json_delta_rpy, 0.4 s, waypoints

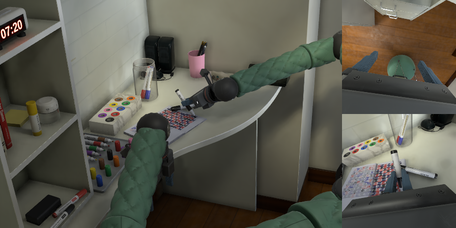R 817 -421 813, 86 -17 -48, -20 -98 0, 15. L 613 186 866, 0 0 -100, 0 -100 0, 110. Base. Camera 9 1191 1768, 42 -77 -49, -89 -45 -7

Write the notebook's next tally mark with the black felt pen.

{"right": {"position": {"x": 0.2, "y": 2.2, "z": -2.6}, "grip": 0.00}, "left": {"position": {"x": 0.1, "y": 0.2, "z": -0.1}}}
